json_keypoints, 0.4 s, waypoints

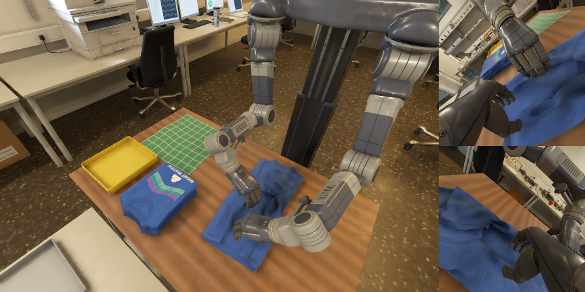R 417 -7 850, 0 9 -100, -1 100 9, 41, tips 15 19 124, 21 74 125, 4 74 126, -13 75 122, -27 77 109. L 529 82 852, 1 -9 -100, -12 99 -9, 41, tips 15 -19 124, 21 -74 125, 4 -75 125, -13 -76 122, -27 -78 109. Base. Camera 834 195 1514, -57 -46 -68, -63 77 1
{"right": {"points": [417.1, -17.6, 969.8, 417.0, -37.5, 847.7, 416.6, 22.9, 852.9], "thumb": [14.8, 18.7, 124.3], "index": [20.8, 74.3, 125.0], "middle": [3.8, 74.4, 125.6], "ring": [-12.5, 75.4, 121.6], "little": [-27.5, 76.8, 109.2]}, "left": {"points": [528.1, 92.0, 971.6, 525.6, 111.6, 849.4, 532.9, 51.8, 854.7], "thumb": [14.9, -19.0, 124.3], "index": [20.8, -74.5, 125.3], "middle": [4.1, -74.5, 125.2], "ring": [-12.8, -75.5, 121.6], "little": [-27.5, -77.6, 109.2]}, "base": [0.0, 0.0, 0.000]}

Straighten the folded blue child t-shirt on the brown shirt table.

{"right": {"points": [417.2, -18.5, 941.6, 417.1, -38.3, 819.4, 416.7, 21.9, 824.6], "thumb": [14.9, 19.1, 124.8], "index": [20.8, 74.6, 125.0], "middle": [3.8, 75.2, 125.7], "ring": [-12.6, 76.0, 121.6], "little": [-27.4, 77.0, 109.2]}, "left": {"points": [528.2, 91.4, 942.2, 525.8, 110.9, 820.1, 533.1, 51.3, 825.3], "thumb": [14.8, -18.5, 124.3], "index": [20.7, -75.0, 125.3], "middle": [4.0, -74.4, 125.3], "ring": [-12.8, -75.8, 121.6], "little": [-27.3, -78.2, 109.2]}, "base": [0.1, 0.1, 0.000]}
